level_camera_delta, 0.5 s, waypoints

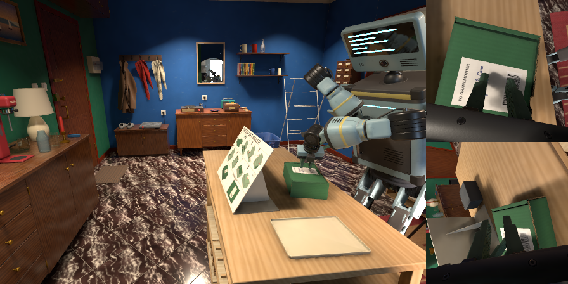R 550 343 1121, -65 61 46, 63 76 -12, 20. L 452 427 1064, 10 87 49, 98 0 -19, 28. Base. Camera 1351, 0 28 96, 100 1 0

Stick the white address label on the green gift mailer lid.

R500499501501501500500 L507518499500500499500 B500500500
